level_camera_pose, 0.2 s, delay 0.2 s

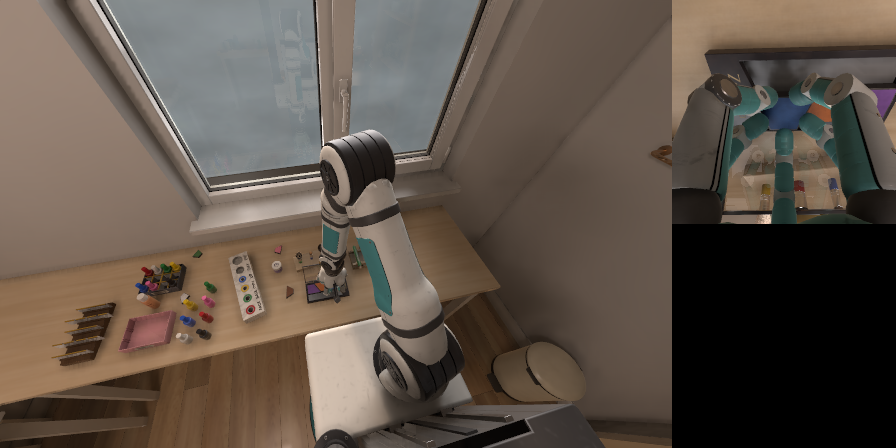R -13 869 392, -1 100 8, -71 -6 70, 31, tips 0 -23 145, 22 -10 145, 13 18 145, -14 20 145, -22 -7 145. Base. Camera 907, 0 77 63, 100 0 0
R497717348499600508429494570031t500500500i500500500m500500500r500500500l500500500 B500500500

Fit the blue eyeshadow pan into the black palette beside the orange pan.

R496719349499600507429494570016t500505498i493505496m496494497r505492496l507502496
